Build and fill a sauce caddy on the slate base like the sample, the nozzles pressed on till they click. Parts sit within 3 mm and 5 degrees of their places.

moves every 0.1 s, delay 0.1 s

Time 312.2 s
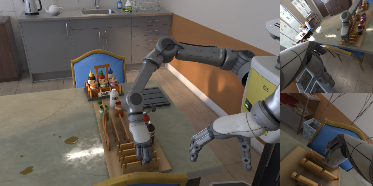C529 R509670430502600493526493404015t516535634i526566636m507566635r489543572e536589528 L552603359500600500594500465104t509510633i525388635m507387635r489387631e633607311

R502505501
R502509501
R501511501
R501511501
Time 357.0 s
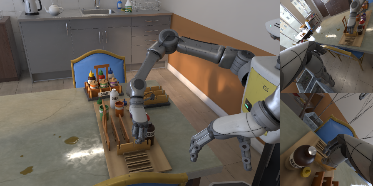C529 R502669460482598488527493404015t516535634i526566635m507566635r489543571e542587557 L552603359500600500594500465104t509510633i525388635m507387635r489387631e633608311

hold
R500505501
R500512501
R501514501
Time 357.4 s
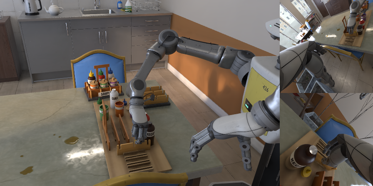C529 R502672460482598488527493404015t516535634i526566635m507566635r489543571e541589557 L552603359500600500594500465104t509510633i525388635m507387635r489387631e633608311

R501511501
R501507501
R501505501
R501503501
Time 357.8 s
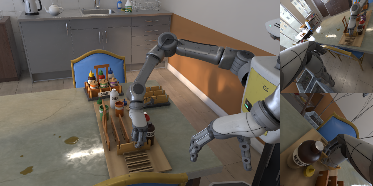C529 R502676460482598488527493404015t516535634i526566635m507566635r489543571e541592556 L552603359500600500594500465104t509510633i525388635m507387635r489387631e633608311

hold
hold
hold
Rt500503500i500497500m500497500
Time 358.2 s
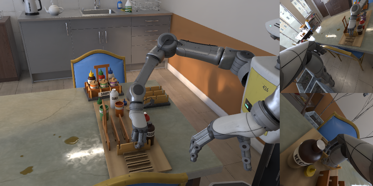C529 R502676460482598488527493404015t516535634i526566635m507566635r489543571e541592556 L552603359500600500594500465104t509510633i525388635m507387635r489387631e633608311

Rt501505500i500496500m500495500
Ri500496500m500495500
Rt501504500i500496500m500495500
Rt501504500i500496500m500495500
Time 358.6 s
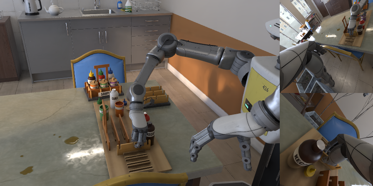C529 R502676460482598488527493404005t517540634i526561635m507561635r489543571e541592556 L552603359500600500594500465104t509510633i525388635m507387635r489387631e633608311

Rt501504500i500495500m500495500
Rt500499500i499495500m500500499
Rt501511496i498496498m499494497
Rt504532485i496487494m498485492r500501498
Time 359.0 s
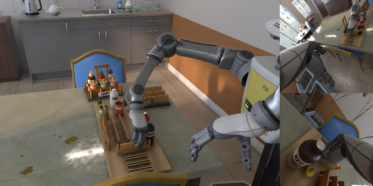C529 R502676460482598488527493404003t517539635i526558636m507559635r489543571e541592556 L552603359500600500594500465104t509510633i525388635m507387635r489387631e633608311

Rt507549470i495478488m498477486r500500497
R501496500t508551466i495475486m498475484r500500497
R501492500500501500500t508549467i495475486r500500497
R501487501t507549467m498475483r500500497
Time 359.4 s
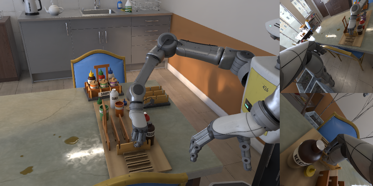C529 R502674459482598488526493404000t517543633i525558635m507558635r489543567e541591556 L552603359500600500594500465104t509510633i525388635m507387635r489387631e633608311

R501483501t507549467r500500497
R501485501t507548467r500501497
Rt507548467r500501497
Rt507548468r500501497
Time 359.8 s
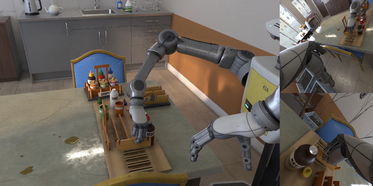C529 R502670459482598488526493404000t517543633i525558635m507558635r489544564e541588557 L552603359500600500594500465104t509510633i525388635m507387635r489387631e633608311

Rt507548468r500501497
R501499501t507548468
R501495501t507548468r500501499
R501488501t507548468r500502499
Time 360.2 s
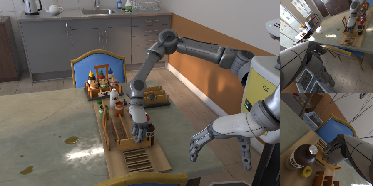C529 R502670459482598488526493404000t517543633i525558635m507558635r489545561e542587557 L552603359500600500594500465104t509510633i525388635m507387635r489387631e633607311

R501479501t506548468
R501470501t506548468
R501460502t506548468
R501451503t506548468
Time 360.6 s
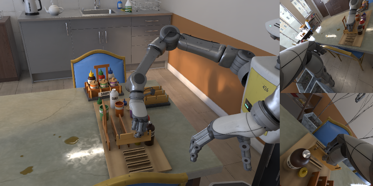C529 R502655460482598488526493404000t517543633i525558635m507558635r489547560e544580558 L552603359500600500594500465104t509510633i525388635m507387635r489387631e633608311

R502450509t506548468
R503458519t506548468
R504472533t506548468
R504485546t506548468
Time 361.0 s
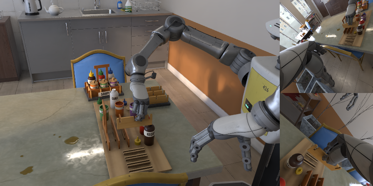C529 R503640469482598488526493404000t517543633i525558635m507558635r489547560e550570564 L552603359500600500594500465104t509510633i525388635m507387635r489387631e633607311

R505494554t506548468
R506499557500499500500t506548468
R506501558t506548468
R506501557t506548468e525504535
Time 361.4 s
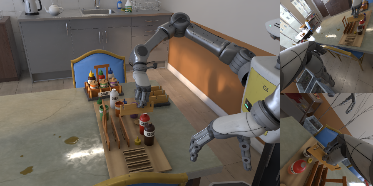C529 R506640492481597487527492404000t517543633i525558635m507558635r489547560e560571581 L552603360500600500594500465104t509510633i525388635m507387635r489387631e633608311

R506502557t506548469e525505532
R506504557t506548469e525507530
R506506558t505548469e526506528
R505507558500499500500t505548469
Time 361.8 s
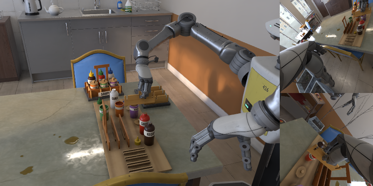C529 R509641516481597487527492404000t517543633i525558635m507558635r489547560e573573594 L552603360500600500594500465104t509510633i525388635m507387635r489387631e633608311

R506508557t505548469
R506508557t505548469
R506507557500500499500t505548469
R505507557t505548469
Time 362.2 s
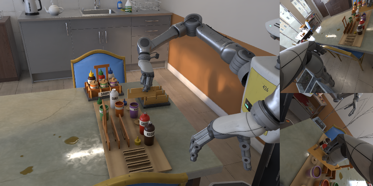C529 R512644536481597486527492404000t517543633i525558635m507558635r489547560e585576604 L552603360500600500594500465104t509510633i525388635m507387635r489387631e632608311

R505508557t505548469
R505508557t505548469e518504511
R506508557t505548469e515503509
R506507556500499500500t505548469e512504507
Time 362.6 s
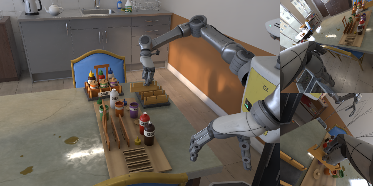C529 R515647563482597486528491404000t517543633i525558635m507558635r489547560e593578609 L552603360500600500594500465104t509510633i525388635m507387635r489387631e632608311

R505508557t505547469
R505508556t505547469
R506508557t505547469
R506509557t504547469
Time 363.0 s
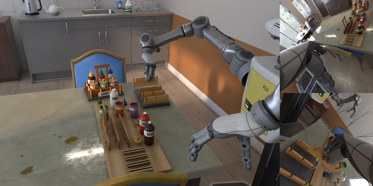C529 R518651586482597485528490405000t517543633i525558635m507558635r489547560e598581611 L552603360500600500594500465104t509510633i525388635m507387635r489387631e632608311

R505512555t504547469
R505517554t504547469
R504525548t504547469
R504533541t504547469e484516496
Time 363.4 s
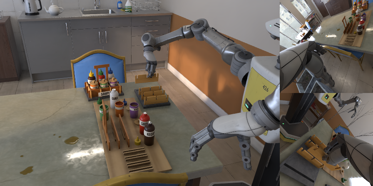C529 R521659607482597484528490405000t517543633i525558635m507558635r489547560e596586612 L552603360500600500594500465104t509510633i525388635m507387635r489387631e632608311

R503535530t504547469
R502531519501499501500t504547469
R502525509t504547469
R502518504t504547469
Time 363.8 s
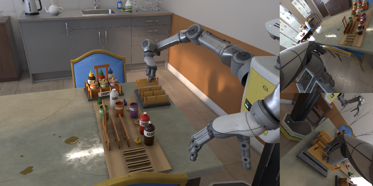C529 R522671614481597484529490405000t517543633i525558635m507558635r489547560e591593611 L552603360500600500594500465104t509510633i525388635m507387635r489387631e632608311

R501511501t504547469
R501504500t504547470
Rt504547470m497475484
Rt504547470
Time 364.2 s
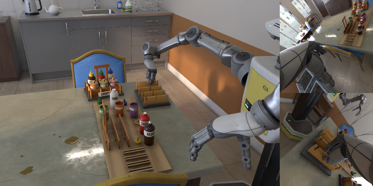C529 R522673615481597485529491405000t517543633i525558635m507558635r489547560e590594611 L552603360500600500594500465104t509510633i525388635m507387635r489387631e632608311

Rt503547470
Rt503547470
Rt503547470
R501499498t503547470
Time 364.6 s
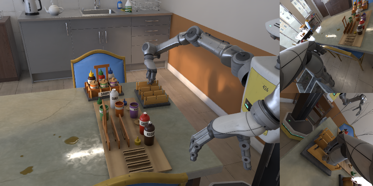C529 R522673615481597485529491405000t517543633i525558635m507558635r489547560e590594611 L552603360500600500594500465104t509510633i525388635m507387635r489387631e632607311

Rt503547470
Rt503547470
Rt503547470
Rt503547470
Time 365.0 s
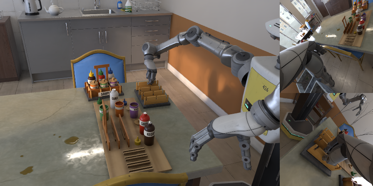C529 R522673614481597485529491405000t517543633i525558635m507558635r489547560e590594611 L552603360500600500594500465104t509510633i525388635m507387635r489387631e632607311

Rt503547470
Rt503547470
R501500499t503547470
R501502499t503547470
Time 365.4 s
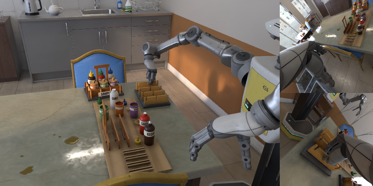C529 R522674614481597485529491405000t517543633i525558635m507558635r489547560e590594611 L552603360500600500594500465104t509510633i525388635m507387635r489387631e632607311

R501503500t503547470
R501503500t502547470
R501503499t502547470
R501503499t502547470
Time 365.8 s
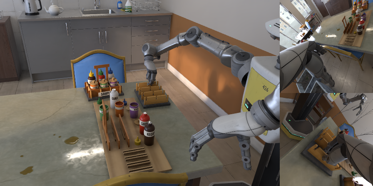C529 R522675614481597485529491405000t517543633i525558635m507558635r489547560e590595611 L552603360500600500594500465104t509510633i525388635m507387635r489387631e632607311

R501502499t502547470
Rt502547470
Rt502547470
R501500500t502547470
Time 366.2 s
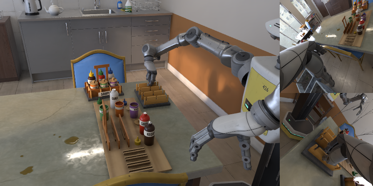C529 R522676614481597485529491405000t517543633i525558635m507558635r489547560e590595611 L552603360500600500594500465104t509510633i525388635m507387635r489387631e632607311

Rt502547470
Rt500537480i496481490m498480488
Rt499514495i499493497m499493497
Rt500499500i501500500m501500500
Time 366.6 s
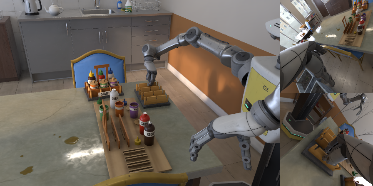C529 R522676614481597485529491405001t517542634i524559635m507558635r489547560e590595611 L552603360500600500594500465104t509510633i525388635m507387635r489387631e632608311

Ri502501500m501501500
Ri500501500
Rt500500499i500501500m500501500
Rt500498500i500502500m499502500
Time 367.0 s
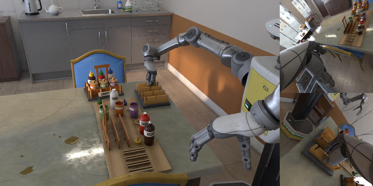C529 R522676614481597485529491405004t517540634i525561635m508560636r489547560e590595611 L552603360500600500594500465104t509510633i525388635m507387635r489387631e632608311

Rt499495500i500506500m499506499r500498503
Rr500497507
Ri500503500m500504500r500497507
Rr500499506
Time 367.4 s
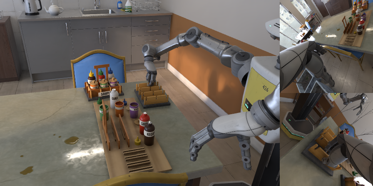C529 R522676614481597485529491405015t516535634i525566635m507566635r489544567e590596611 L552603360500600500594500465104t509510633i525388635m507387635r489387631e632607311

Rr500500505
Rt500500501
Rr500500502
hold
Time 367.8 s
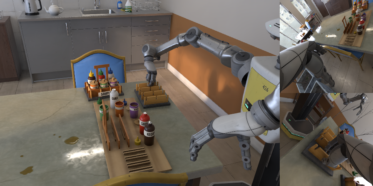C529 R522676614481597485529491405015t516535635i525566635m507566635r489544571e590596611 L552603360500600500594500465104t509510633i525388635m507387635r489387631e632607311

hold
R501496499 L501497499
R501492499e498494499 L501492499e500492500
R501487499e497488499 L502487500e500487500
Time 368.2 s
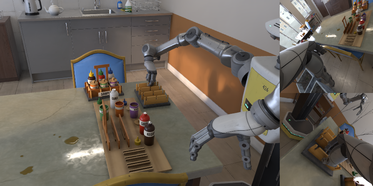C529 R522674614481597485529491405015t516535635i525566635m507566635r489544571e590594611 L552601360500600500594500465104t509510633i525388635m507387635r489387631e632606311

R501482500e497483499 L502483500e500483500
R502478500e498481500 L502479499e499478500
R501474499e499478499 L501475499e499474500
R501474499e500480500 L501475499e499474500
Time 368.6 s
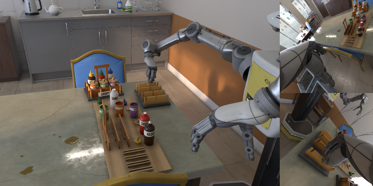C529 R522665614481597485529491405015t516535635i525566635m507566635r489544571e590586611 L552592360500600500594500465104t509510633i525388635m507387635r489387631e633597311

R501475499e499480500 L501476500e499476500
R501477500e498480499 L502477500e499478500
R501480500e497483499 L502481500e500481500
R501483500e497486499 L501485499e499484499
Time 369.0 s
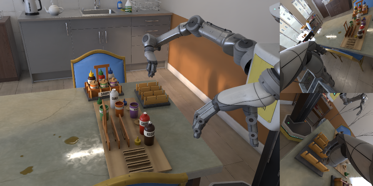C529 R522656614481597485529491405015t516535635i525566635m507566635r489544571e590577611 L552583360500600500594500465104t509510633i525388635m507387635r489387631e632588312

R501483500e498485499 L501484499e500483500
R501483499e498485499 L502483499e499483499
R501483499e498485499 L502484499e500484500
R501483500e498486499 L502484500e499484499
